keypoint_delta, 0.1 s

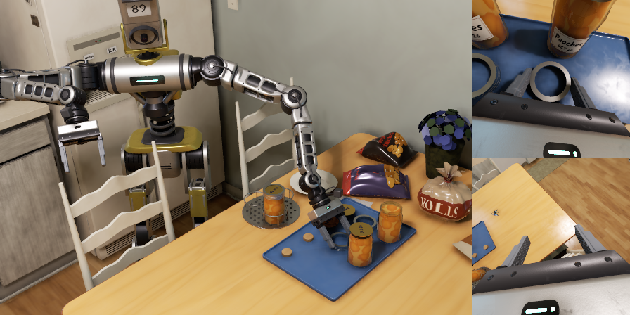R -468 759 1324, 20 71 -68, -96 0 -28, 89. L 272 1123 1400, 42 70 -58, -81 0 -59, 75. Base. Camera 1148, -3 50 87, 100 6 0

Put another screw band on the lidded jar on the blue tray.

L500490500504500503496500497
